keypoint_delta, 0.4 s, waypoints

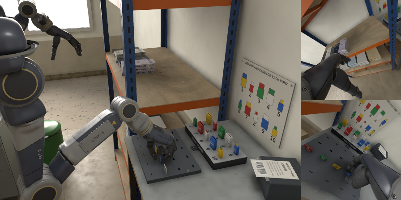R 26 558 702, 0 100 0, 97 0 26, 22, tips 15 28 124, 24 65 125, 6 65 125, -10 40 66, -22 39 59. L -376 324 1112, 0 100 0, -85 0 -52, 96, tips 15 12 123, 21 -106 124, 4 -106 125, -13 -107 122, -28 -104 102. Base. Camera 583, -1 44 90, 100 2 0

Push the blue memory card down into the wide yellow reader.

R499500500505501501497501499t500502500i500498500m500498500r500500500l500500500 L500500500 B500500500
